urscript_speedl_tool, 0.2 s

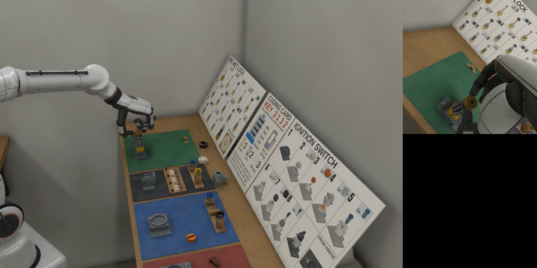R -244 713 1274, 2 100 0, 84 -2 54, 16, tips 24 40 155, 25 93 157, 9 62 105, -14 56 92, -30 55 84. Base. Camera 800, -1 49 87, 100 1 0

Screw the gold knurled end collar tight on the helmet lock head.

speedl(in_tool([0.001, 0.000, 0.000, -0.02, 0.01, -0.92]), a=5)
rq_move(224)
set_thumb([0.000, 0.000, 0.000])
set_index([0.000, 0.000, 0.000])
set_middle([0.000, 0.000, 0.000])
set_ring([0.000, 0.000, 0.000])
set_little([0.000, 0.000, 0.000])
set_base([0.000, 0.000, 0.00])
